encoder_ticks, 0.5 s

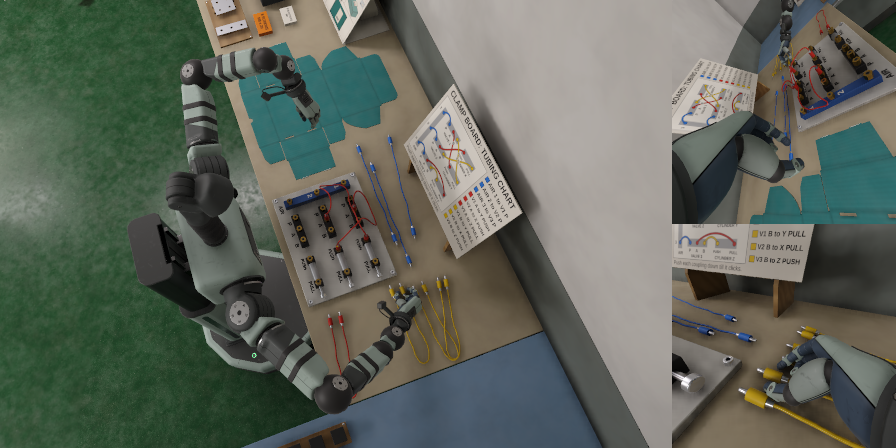R joints 113 64 27 103 -9 -9 -36, 511 -248 811, 1 71 -71, 100 -1 0, 13, tips 13 22 104, 13 58 106, 6 36 62, -8 34 55. L joints 157 76 44 107 71 -38 -113, 403 330 997, -1 0 -100, -45 89 1, 13, tips 13 -22 104, 13 -58 105, 6 -37 62, -8 -33 56. Torso joints 658. Base. Camera 254 -524 2408, 8 33 -94, 94 -33 -4
3329,2781,2353,3215,1945,1951,1639,13,13,22,104,13,58,106,6,36,62,-8,34,55,3829,2916,2554,3270,2854,1612,760,13,13,-22,104,13,-58,105,6,-37,62,-8,-33,56,658,0,0,2048

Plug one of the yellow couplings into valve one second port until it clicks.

3320,2776,2354,3210,1941,1951,1641,5,13,27,105,13,52,105,6,36,62,-8,34,55,3827,2914,2554,3268,2853,1612,760,12,13,-22,104,12,-57,105,6,-36,62,-8,-34,55,658,0,0,2048
